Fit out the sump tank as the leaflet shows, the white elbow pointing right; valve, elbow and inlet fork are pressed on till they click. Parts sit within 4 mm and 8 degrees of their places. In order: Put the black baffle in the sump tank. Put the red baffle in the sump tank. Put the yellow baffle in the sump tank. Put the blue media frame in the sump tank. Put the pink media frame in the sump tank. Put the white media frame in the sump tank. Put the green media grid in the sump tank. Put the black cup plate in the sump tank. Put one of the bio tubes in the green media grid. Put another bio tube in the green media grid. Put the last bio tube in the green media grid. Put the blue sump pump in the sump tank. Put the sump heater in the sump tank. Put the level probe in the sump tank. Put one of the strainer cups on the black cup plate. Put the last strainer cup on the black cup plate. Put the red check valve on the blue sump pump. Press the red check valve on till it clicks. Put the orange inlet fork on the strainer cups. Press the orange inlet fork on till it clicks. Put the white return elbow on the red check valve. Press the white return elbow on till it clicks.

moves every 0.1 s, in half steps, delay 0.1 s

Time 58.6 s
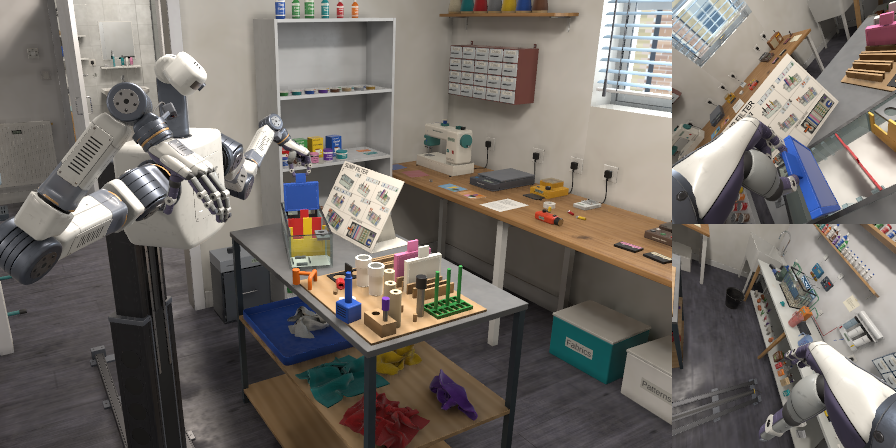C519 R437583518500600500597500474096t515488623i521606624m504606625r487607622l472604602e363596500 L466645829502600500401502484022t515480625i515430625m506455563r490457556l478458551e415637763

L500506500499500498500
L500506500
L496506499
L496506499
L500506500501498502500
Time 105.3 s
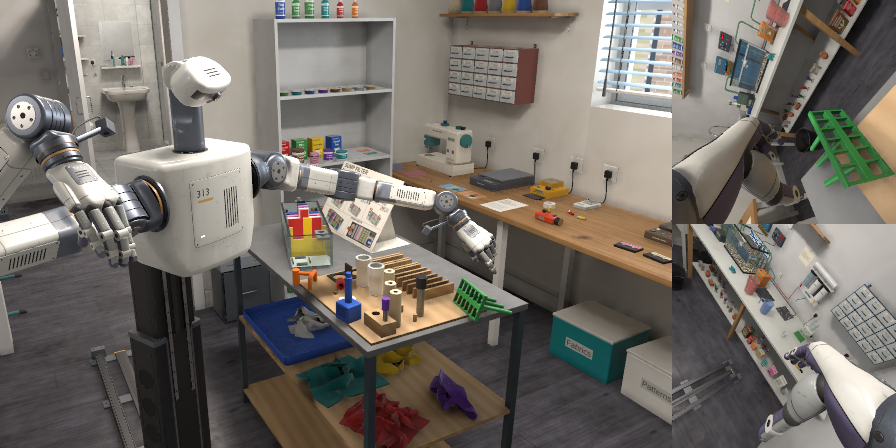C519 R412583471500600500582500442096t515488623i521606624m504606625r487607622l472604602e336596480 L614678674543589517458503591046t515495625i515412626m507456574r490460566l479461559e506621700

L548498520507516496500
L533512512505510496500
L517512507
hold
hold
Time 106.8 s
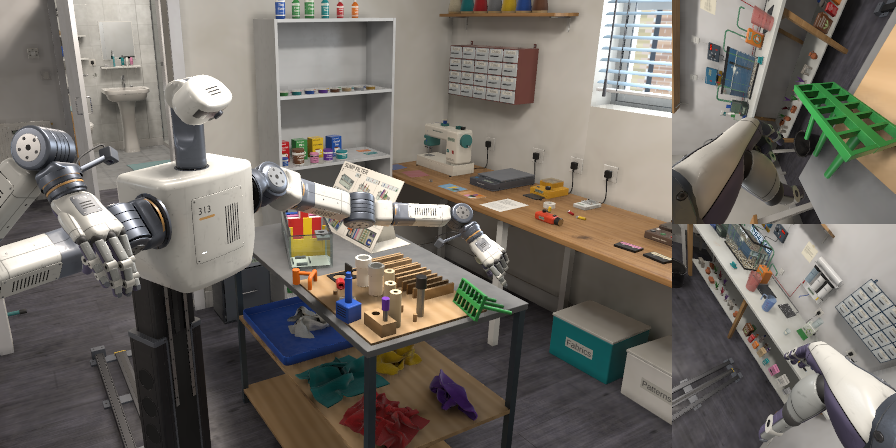C519 R412595471500600500581500442096t515488623i521606624m504606625r487607622l472604602e336607481 L625691679547587515470500595046t515495625i515412626m507456574r490460566l479461559e519637683

R500538500e502540499 L500538500e500542500
R500540500e502540499 L500540500e500540500
R500540500e500540500 L500540500e500538500
R500532500e503534497 L500532500e499536504
R500516500e508522493 L500516500e498528507
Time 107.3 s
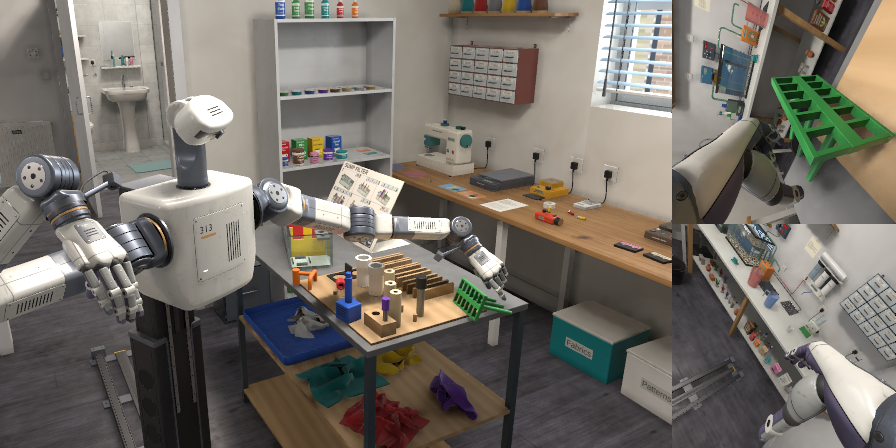C519 R412607471500600500581500442096t515488623i521606624m504606625r487607622l472604602e336618481 L625703679548587515470500595046t515495625i515412626m507456574r490460566l479461559e519648683

hold
hold
hold
hold
R500502500 L500504500
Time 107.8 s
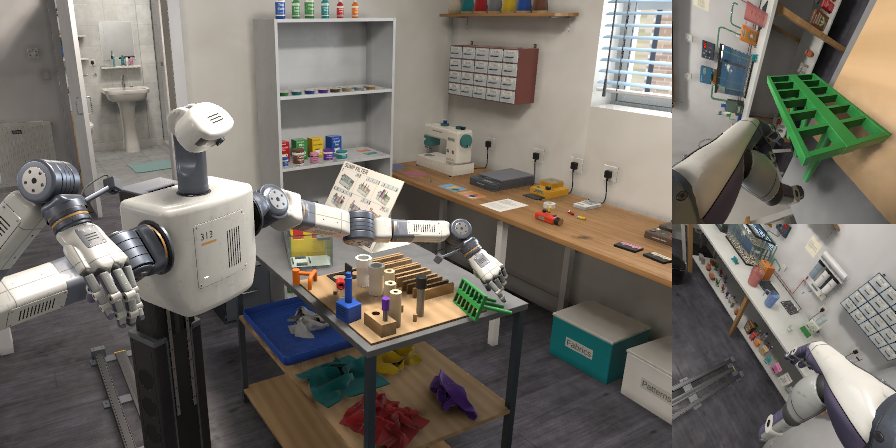C519 R412608471500600500582500442096t515488623i521606624m504606625r487607622l472604602e337621480 L625704679548587515470500595046t515495625i515412626m507456574r490460566l479461559e518651684

L500512500
L500520500
L500522500
L502524499
L502522499
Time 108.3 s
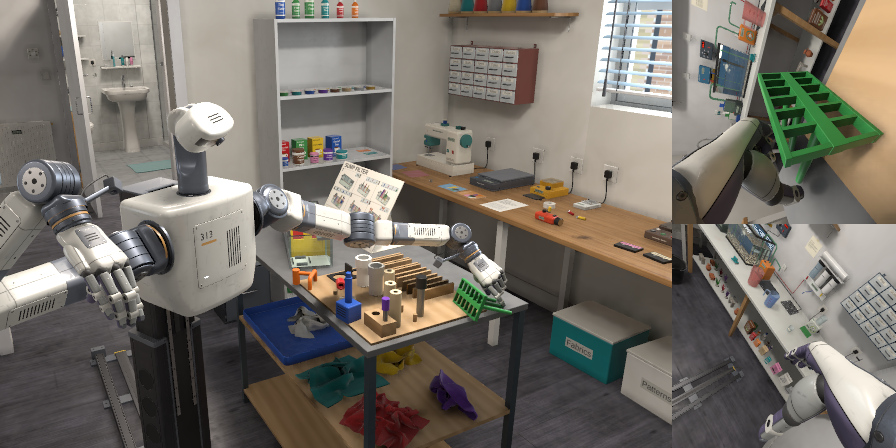C519 R412608471500600500582500442096t515488623i521606624m504606625r487607622l472604602e337621480 L625708679548587515470500595046t515495625i515412626m507456574r490460566l479461559e519652683

L500522500
hold
hold
hold
hold
Lt500497500i500503500
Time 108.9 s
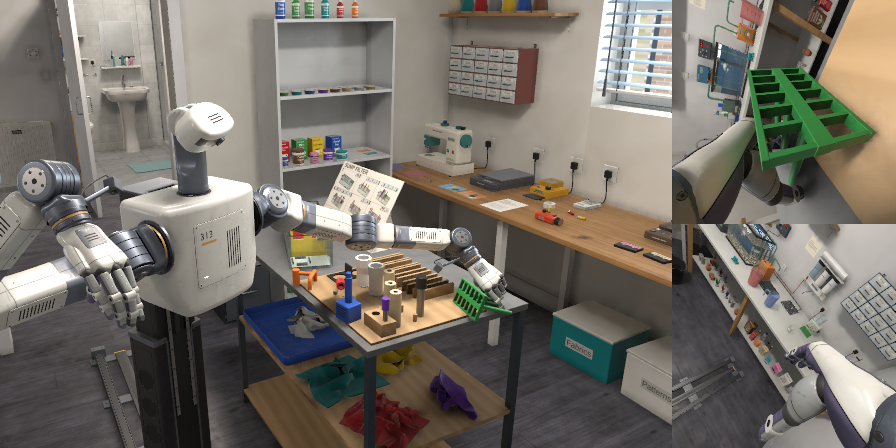C519 R412608471500600500582500442096t515488623i521606624m504606625r487607622l472604602e337621480 L625711679548587515470500595046t515495625i515412626m507456574r490460566l479461559e520653680

L500502500
Lt500497500i500503500
Lt500497500i500503500
Lt500497500i500503500
Lt500497500i500503500
Lt500497500i500504500
Lt500497500i500504500
Lt500497500i500505500
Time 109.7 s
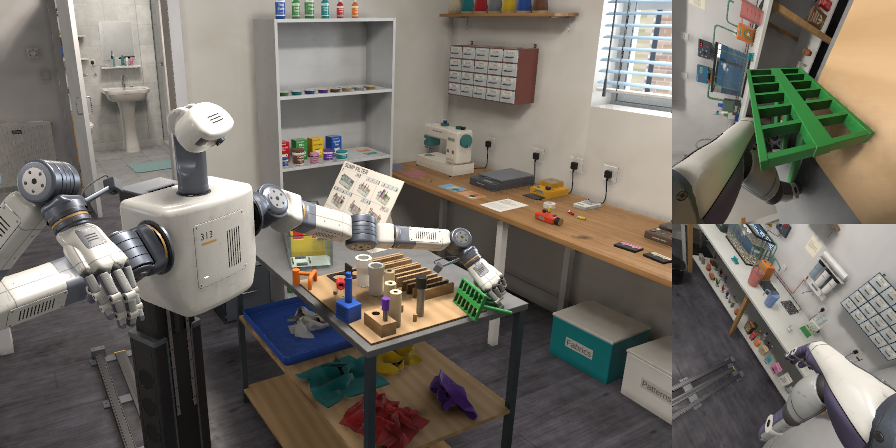C519 R412608471500600500582500442096t515488623i521606624m504606625r487607622l472604602e337621480 L625711679548587515470500595037t515489625i515418626m507456574r490460566l479461559e520653680

Lt500501500i500505500
Lt500497500r500500499
Lt500492499i501507499m500500498r500500497l500500498
Lt501487499i502510499m500500497
Lm500500497r500500497l501500497
Lt501487499i501512498m500500497r500500497
Lm500500497r500500497l501500498
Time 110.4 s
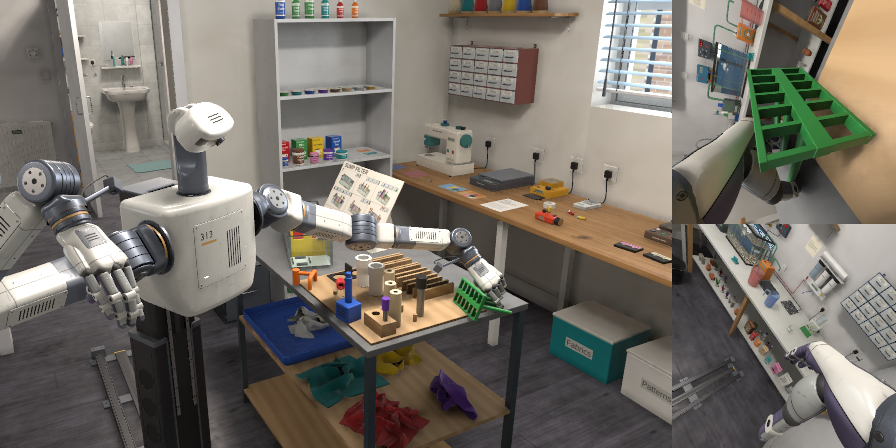C519 R412608471500600500582500442096t515488623i521606624m504606625r487607622l472604602e337621480 L625711679548587515470500595033t515487624i516422626m507456571r490460563l479461557e520653680

L500498500m500500497r500500497l500500498
L498490501501502502500
L498480501499502504500m500500497r500499497l500500498
L496466499497500505500
L493458498496500508500t501487498m500500497r500499497l500499498
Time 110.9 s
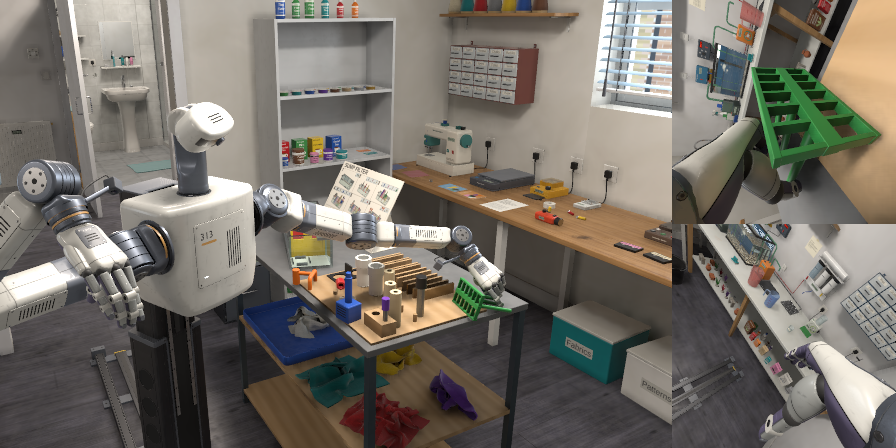C519 R412608471500600500581500442096t515488623i521606624m504606625r487607622l472604602e337621480 L625709679546587515470500595033t515487625i515423625m507456567r490460560l479460554e520652681

L489452497497500509500
L486450496497500509500m500499498r500499498
L481452493497500509500m500499498l500499499
L479452492497500509500
L475456493497500509500i501512498r499498499l500499499
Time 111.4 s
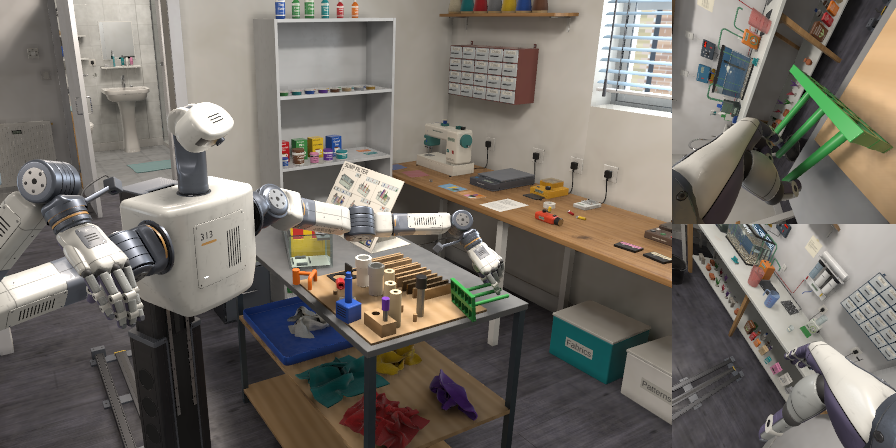C519 R412608471500600500582500442096t515488623i521606624m504606625r487607622l472604602e337621480 L621697678539591512470500595033t515487624i515422625m507455563r490458556l478459552e518648687

L472460492497500509500
L470462491497500509500e481474533
L465464490497500509500
L463468489497500509500
L460472487497500509500t500489499i501510499
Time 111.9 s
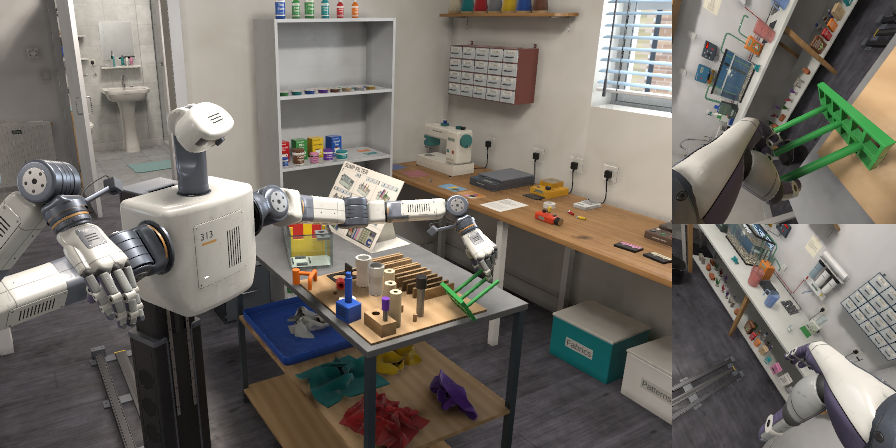C519 R412608471500600500582500442096t515488623i521606624m504606625r487607622l472604602e337621480 L613686675531594510470500595029t516484624i515426625m507455563r490457556l478458551e513642696

L458476488497500509500t499492499i500507499
L456482487497500509500t500492499
L455486485497500509500t500494500i500506500
L453490484497502509500t500498500i500503500
L451496484497502509500t500497500i500504500
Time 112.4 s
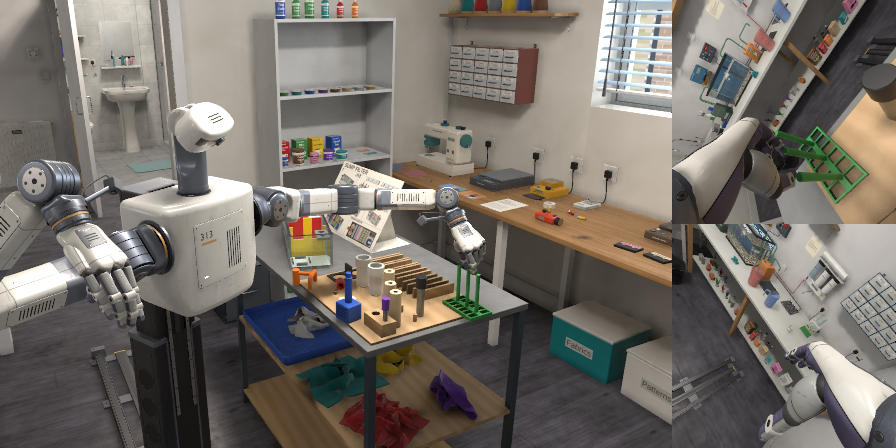C519 R412608471500600500582500442096t515488623i521606624m504606625r487607622l472604602e337621480 L602680672524597508470500595011t515472622i516437623m507455563r490457556l478458551e506634704

L461502489496500508500t500494499i501506499
Lt500494499i501506499
L497500499t500495499i501506499
Lt500496499i500505499
Lt499502503i499497503m500501512r500503510l501503509
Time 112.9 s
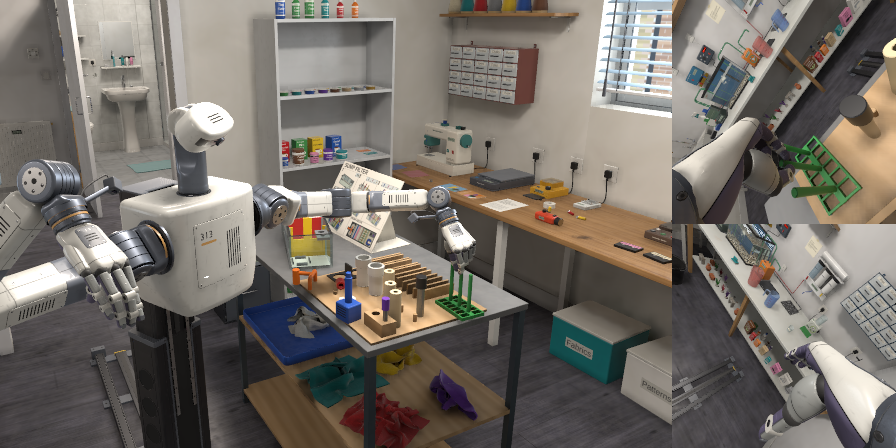C519 R412608471500600500581500442096t515488623i521606624m504606625r487607622l472604602e337621480 L593679669519598505470500595001t516465622i517444623m507455563r490457556l478458551e502638707

Li499496503
Lt500501502i500499502
Lt500495500i500504500r500500503
Lt500494500i500505500
Lt500495500i501505500
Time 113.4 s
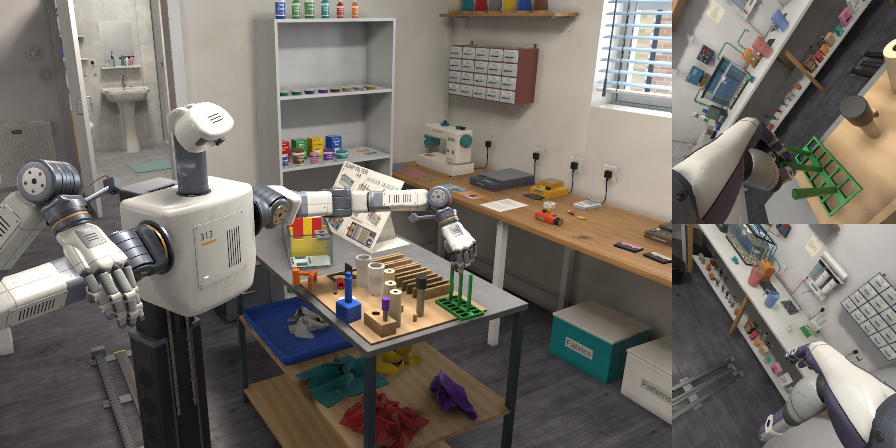C519 R412608471500600500582500442096t515488623i521606624m504606625r487607622l472604602e337621480 L593679669519598505470500595000t515465624i516443626m507456574r490460566l479461560e502638707

L500494500t500512500i499488500
L497482499500498500500t500525500i499474500
L497474499501494497500t500534499i499464499
L503480501503490495500t500537499i500462498
L505488503503488495500i500474498
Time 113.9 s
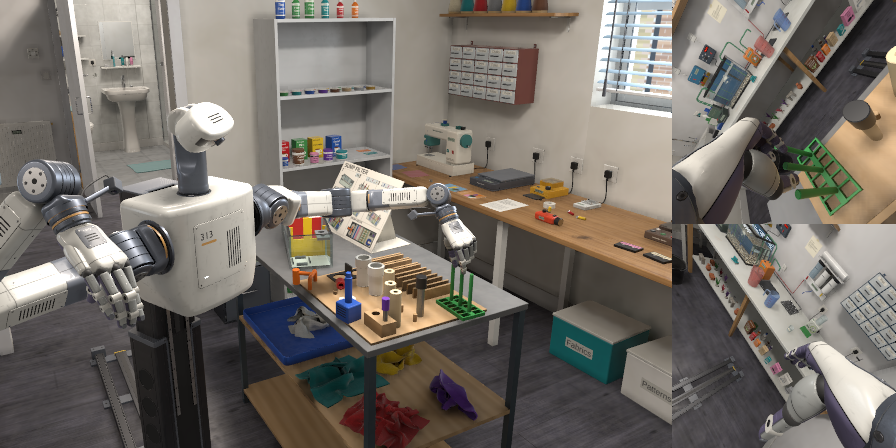C519 R412608471500600500581500442096t515488623i521606624m504606625r487607622l472604602e337621480 L593676669519598506468500595030t515484625i515422626m507456574r490460566l479461560e501638707

L505490503503486495500t500515498
L505490503503486495500t500504499
L505490503503488495500
L504492501501492496500
L502496499501496497500
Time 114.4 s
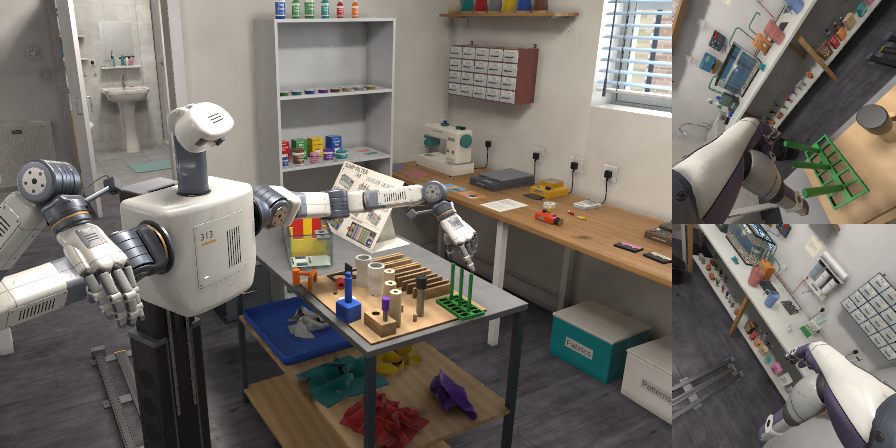C519 R412608471500600500582500442096t515488623i521606624m504606625r487607622l472604602e337621480 L595673670523597511457500590070t515511623i515396624m507456574r490460566l479461560e499640708

hold
L500500500500500500500
hold
R500498500 L500502500
R500494500e500494500 Le498492501
R500488500e500486500
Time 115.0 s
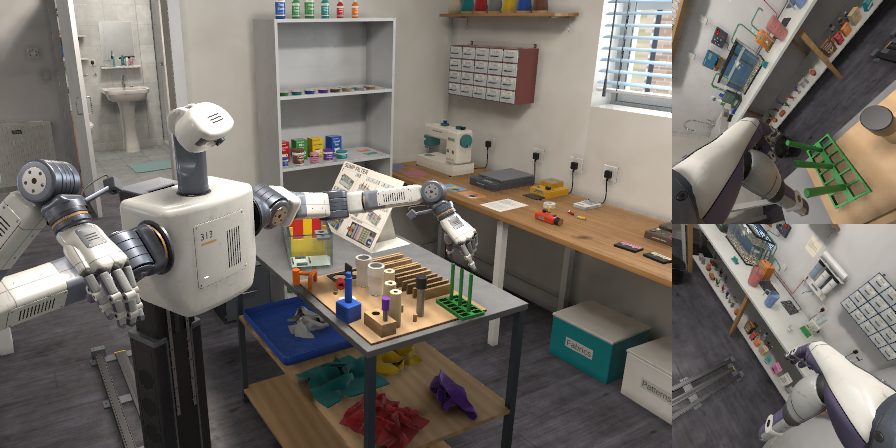C519 R412608471500600500582500442096t515488623i521606624m504606625r487607622l472604602e337621480 L595672670524596512455500589069t515510624i515396624m507456574r490460566l479461560e499640708

R500480500e498480501 L500502500e498484501
R500474500e500474500 Le496482501
R500470500e500470500 Le496478499
R500466500e498466501 Le496476499
R500462500e500462500 Le497474499
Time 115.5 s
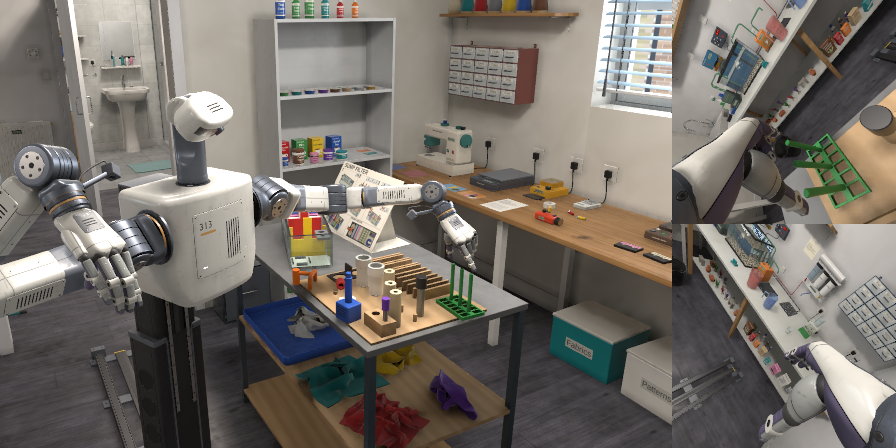C519 R412601471500600500582500442096t515488623i521606624m504606625r487607622l472604602e337615480 L595673670524596512455500590069t515510624i515396624m507456574r490460566l479461560e498636708

R500462500e502462499 Le497474497
R500460500e500460500 Le497470497
R500462500e497460503 Le497470497
R500462500e498460501 Le499472496
R500466500e500466500 L500500500e499478496
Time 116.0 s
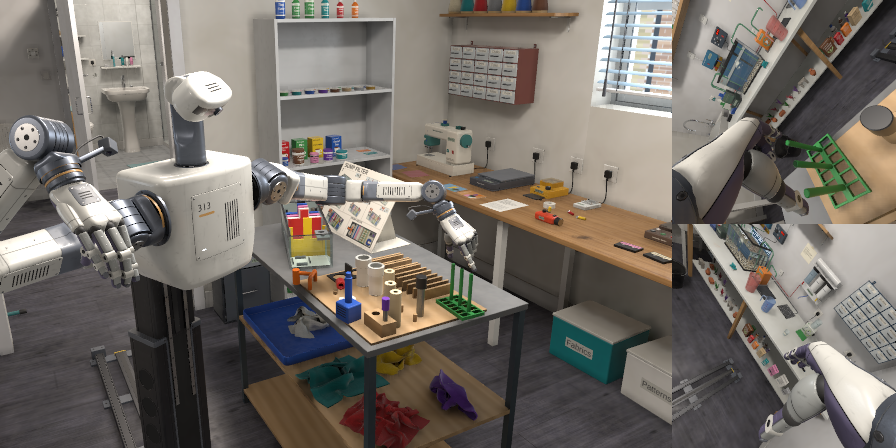C519 R412590471500600500582500442096t515488623i521606624m504606625r487607622l472604602e337604480 L595673670524596512455500589069t515510624i515396624m507456574r490460566l479461560e497628707

R500470500e500472500 Le499482498
R500476500e500476500 Le499484498
R500482500e500482500 L500498500e499488498
R500490500e500490500 Le499492498
R500496500
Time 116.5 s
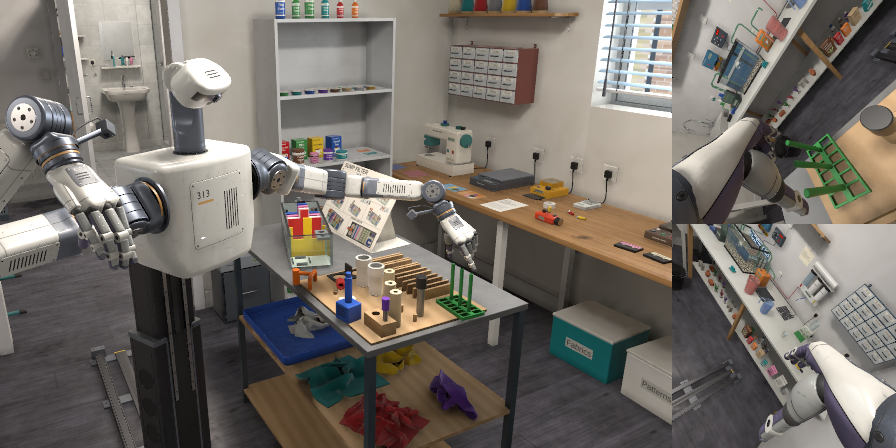C519 R412584471500600500582500442096t515488623i521606624m504606625r487607622l472604602e337596480 L595673670524596512455500590069t515510624i515396624m507456574r490460566l479461560e497623706

hold
hold
hold
L501514502t500502499i500499499
L503530503
L503534501
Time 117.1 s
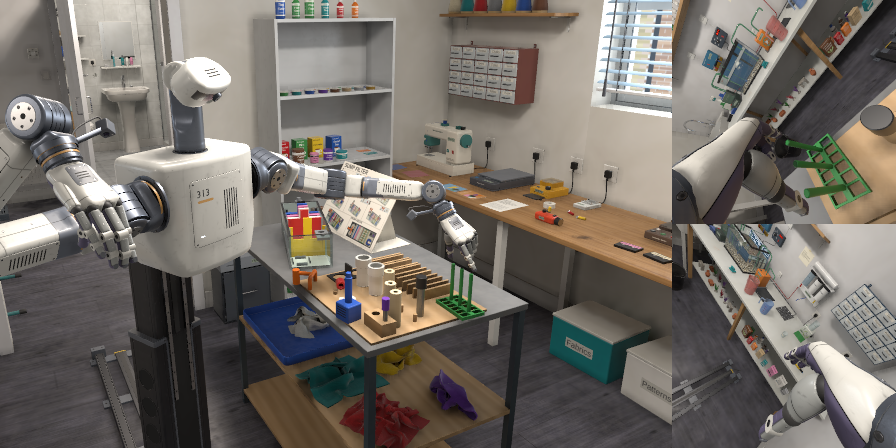C519 R412584471500600500581500442096t515488623i521606624m504606625r487607622l472604602e337596480 L595674670524596512455500590070t515511623i515396624m507456574r490460566l479461560e497623706

L501528502500498500500t500501500
L500516500
L498506501i500495498
hold
Lt501498501i500494498
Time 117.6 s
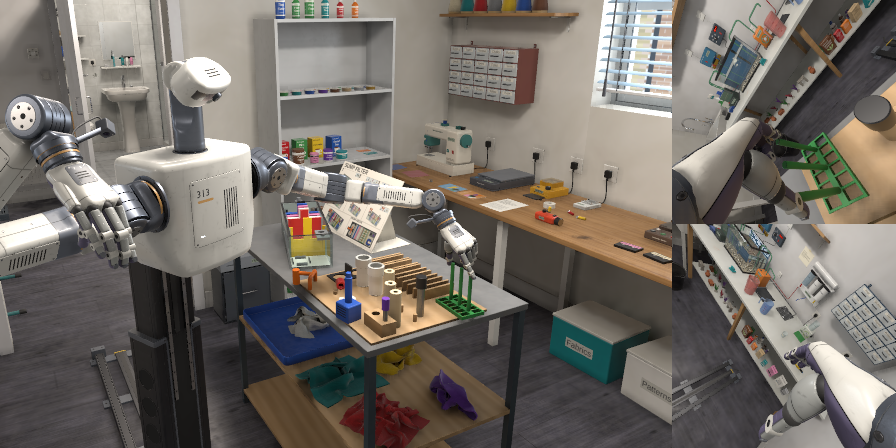C519 R412584471500600500581500442096t515488623i521606624m504606625r487607622l472604602e337596480 L595679670524596512455500589072t515514622i515398625m507456574r490460566l479461560e497625705

Lt501497501i500501500
Lt500493502i500507502m500500499r500500499l500500499
Lt500489503i500513504m500500497r500500497l501500497
Lt499487503i500515503
L500498500t500490502m500500497r500500497l501499497
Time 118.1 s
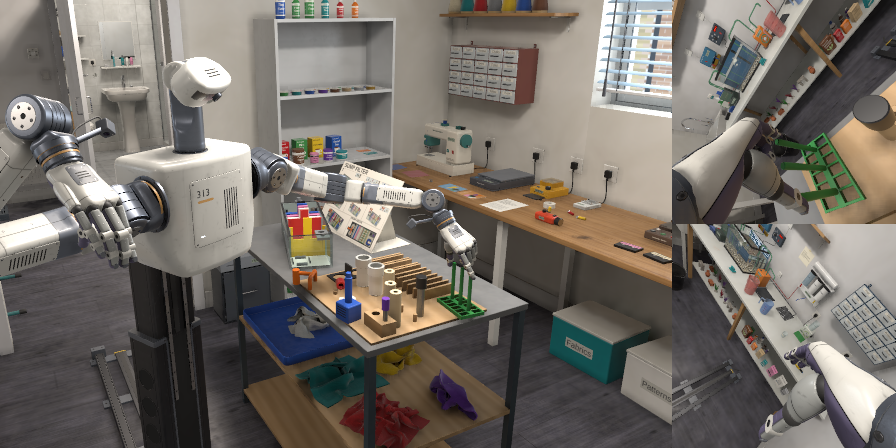C519 R412584471500600500581500442096t515488623i521606624m504606625r487607622l472604602e337596480 L595680670524596512455500589063t515507624i515402626m507456573r490460565l479461559e497625705

L502490499t500494501i500505500m500500497r500500497l501499497
L502476499m500500497
L500468500i500497499m500500497r500500497l500500498
L500478500m500500497r500499497l500500498
Lt500506498i500485497m500500506r500500506l500501505
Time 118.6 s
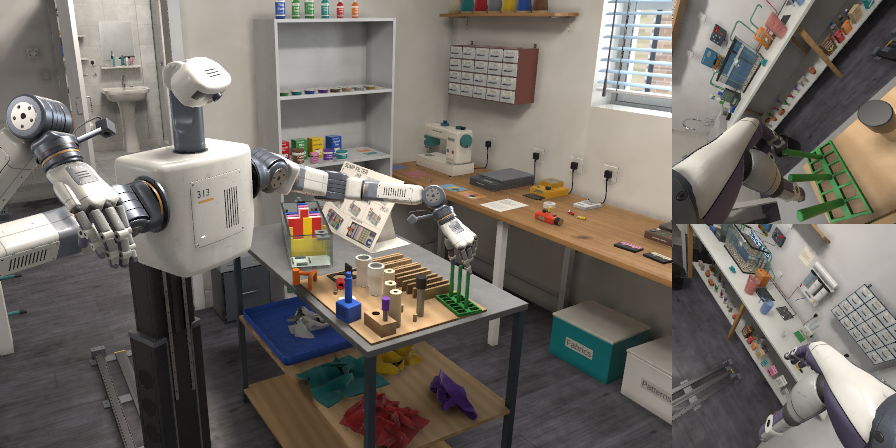C519 R412584471500600500582500442096t515488623i521606624m504606625r487607622l472604602e337596480 L596675670524596512455500589045t515497627i515418629m507456568r490460560l479460555e497624706

L500500500499500503500
Lt500504498l500500505
Lt500500499
Lt500497500
L500494500t500509499i500489497
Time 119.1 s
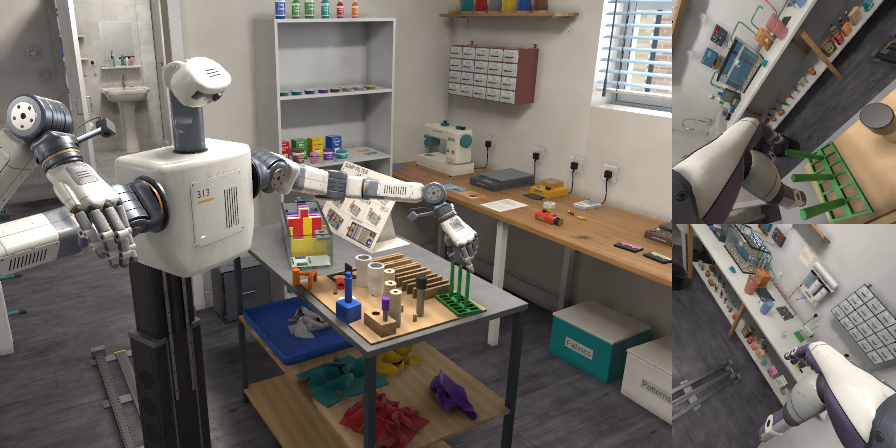C519 R412583471500600500582500442096t515488623i521606624m504606625r487607622l472604602e337596480 L596674670523597512455500589055t515501625i515407627m507456574r490460566l479461560e497623706

L500478500
L500460500
L500444500
L500434500
L500432500
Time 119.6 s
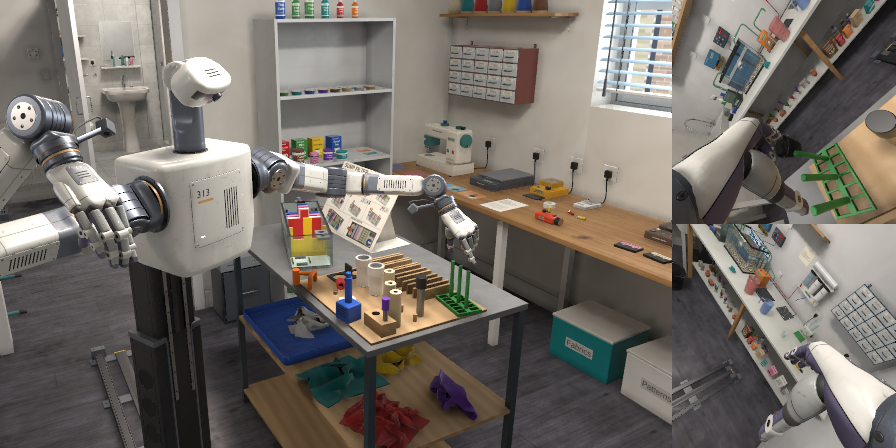C519 R412583471500600500582500442096t515488623i521606624m504606625r487607622l472604602e337596480 L596667670523597512455500589068t515510624i515399625m507456574r490460566l479461560e498621707

L500438500
L500452500
L500468500
L500484500
hold
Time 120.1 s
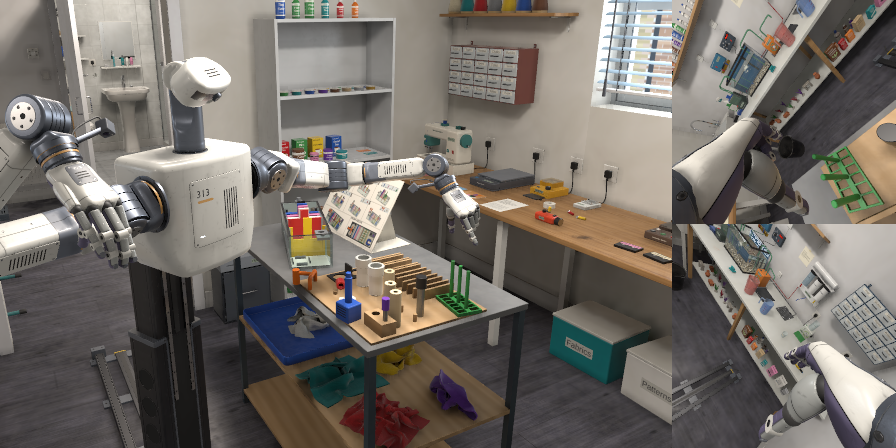C519 R412584471500600500582500442096t515488623i521606624m504606625r487607622l472604602e337596480 L595652670523597512455500589068t515510624i515399625m507456574r490460566l479461560e499617707

hold
hold
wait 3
L499518509499502503500t500489501i500507500
L498538520498506507500t500485501i500511500e502498499
L498554526497508509500
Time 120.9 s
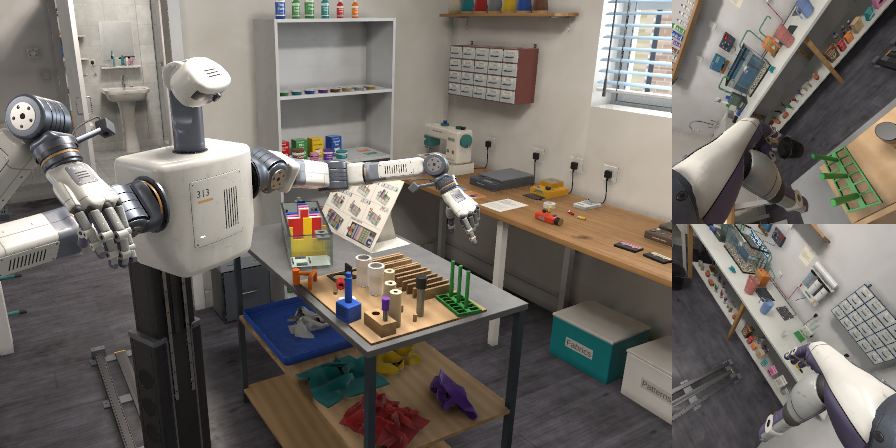C519 R412584470500600500582500442096t515488623i521606624m504606625r487607622l472604602e337596480 L595654671521597511456500590059t515504625i515404626m507456574r490460566l479461560e499617707

L499560530495508510500t500497500i500502500r500500499
L497564530494508513500t500499500i500501500r500500499
L497562530495508512500r500500499
L499550523496508508500r500500501
L499534515497506505500r500500501
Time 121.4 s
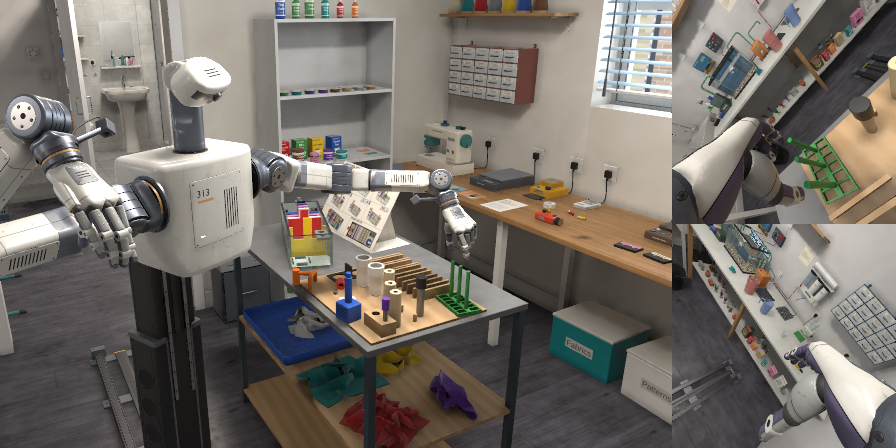C519 R412583471500600500582500442096t515488623i521606624m504606625r487607622l472604602e337596480 L594670679512599505463500593048t515496625i516411626m507456574r490460566l479461560e502618705

L499518509
hold
hold
L500500500
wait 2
L500516500
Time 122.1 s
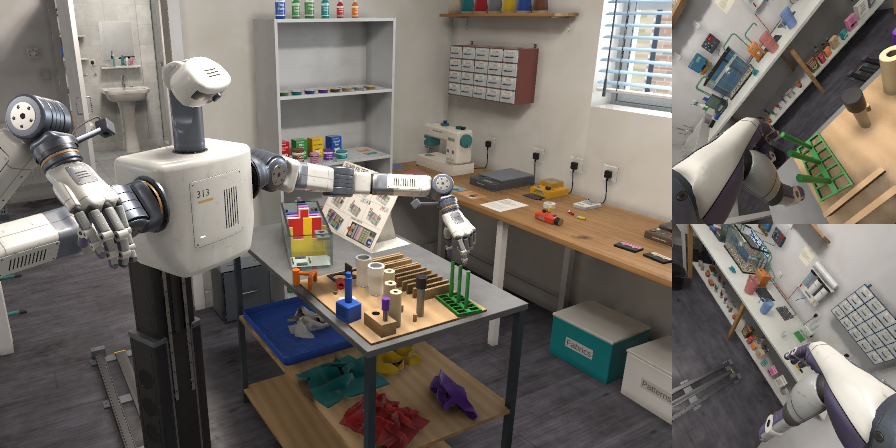C519 R412584471500600500581500442096t515488623i521606624m504606625r487607622l472604602e337596480 L594674680511599504465500594048t515496625i516411626m507456574r490460566l479461560e503620703

L500532500
L500538500
L501534502
L500520500
hold
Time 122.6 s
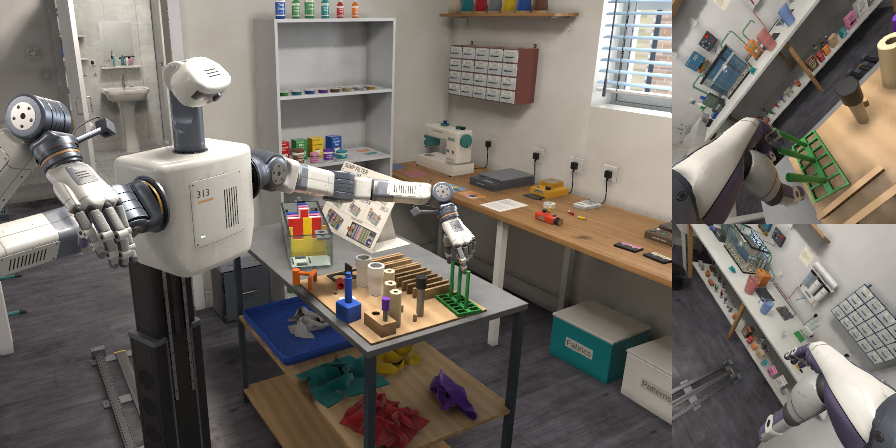C519 R412583471500600500581500442096t515488623i521606624m504606625r487607622l472604602e337596480 L594680680510599504465500594048t515496625i516411626m507456574r490460566l479461560e504624701

hold
hold
Lt500497500i500505500
hold
Lt500497500
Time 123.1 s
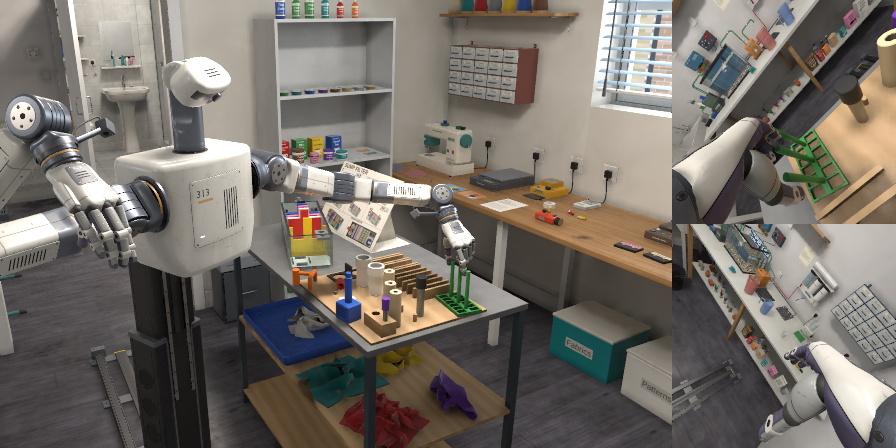C519 R412584471500600500582500442096t515488623i521606624m504606625r487607622l472604602e337596480 L594682680511599504465500594048t515496625i516411626m507456574r490460566l479461560e503624701

Lt499497500i499505500
Lt499497500
Lt500497500i500505500
Lt500497500i500505500
Lt500497500i500505500
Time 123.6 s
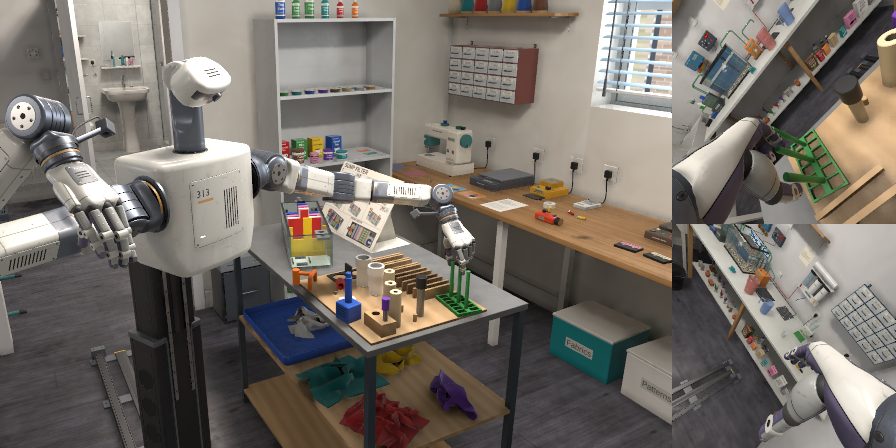C519 R412584471500600500582500442096t515488623i521606624m504606625r487607622l472604602e337596480 L594682680511599504465500594038t515491625i515419626m507456574r490460566l479461560e503624701

Lt500497500i500501500
Li501504500r500500499
Lt501490499i501511498m500500497r500500497l500500498
Lt501484498i501517497l501500497
Lt501483498i501517497m500500497r500500497
Lt501481498i502518497m500500497r500500497l501499497
Lm500500497r500500497
